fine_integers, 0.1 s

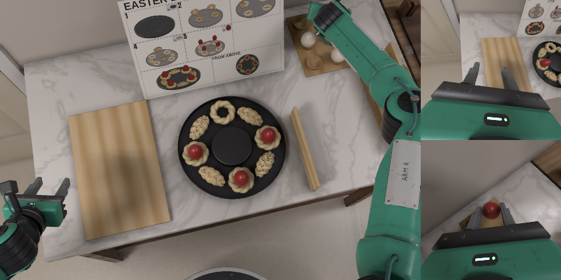R 775 -690 62, 52 -43 -74, -64 -77 0, 42. L 575 177 207, 65 -34 -68, -47 -88 0, 52. Base. Camera 227 -62 1149, 29 -13 -95, -43 -90 -1
77480,-68977,6167,25573,-9206,9908,4188,57498,17737,20690,26385,-6537,11503,5228,0,0,0

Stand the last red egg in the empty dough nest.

74979,-67824,9000,25587,-9211,9912,3843,57446,17726,20720,26386,-6537,11511,5228,12,-3,-1
